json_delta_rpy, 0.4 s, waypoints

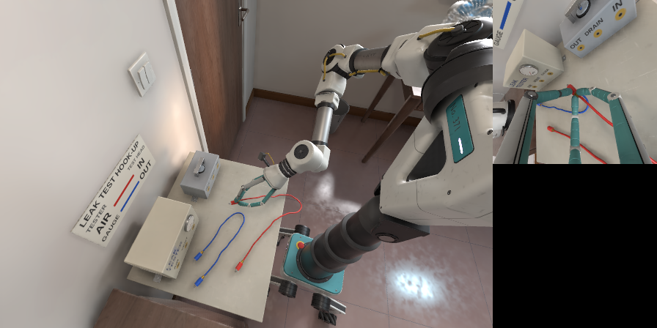R 404 17 77, 59 47 -66, -52 -41 -75, 8, tips 0 -13 199, 9 5 200, -7 4 199. Camera 272 318 828, 19 -51 -84, -93 -36 1

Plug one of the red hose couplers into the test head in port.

{"arm": {"position": {"x": 32.5, "y": -82.8, "z": 0.0}, "rotation": {"roll": 1.0, "pitch": -1.6, "yaw": -19.6}, "thumb": {"thumb_x": 0.0, "thumb_y": 0.2, "thumb_z": -0.1}, "index": {"index_x": -15.3, "index_y": -2.4, "index_z": -5.2}, "middle": {"middle_x": 15.3, "middle_y": -1.3, "middle_z": -5.1}}}
